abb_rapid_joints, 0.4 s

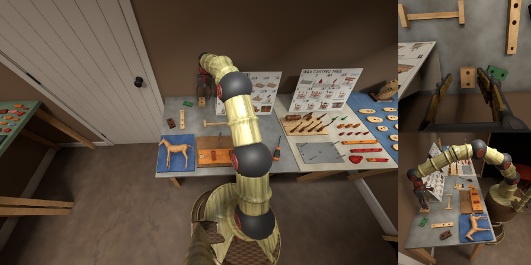R joints -12 44 13 57 0 66 10, 783 156 96, 0 0 -100, -3 100 0, 68. Torso joints 176. Base. Head 0 58. Camera 49 194 802, 52 0 -86, 0 -100 0
MoveAbsJ [-11.6,44.2,12.5,56.7,0.2,66.2,9.9], vmax, fine, tool0;
g_MoveTo 68.1;
Set_torso [176.0];
Set_base [0.0,0.0,0.0];
Set_head [-0.2,58.4];

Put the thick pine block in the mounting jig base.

MoveAbsJ [-11.9,51.3,10.4,49.8,0.2,67.5,10.2], vmax, fine, tool0;
Set_base [0.0,0.1,0.0];
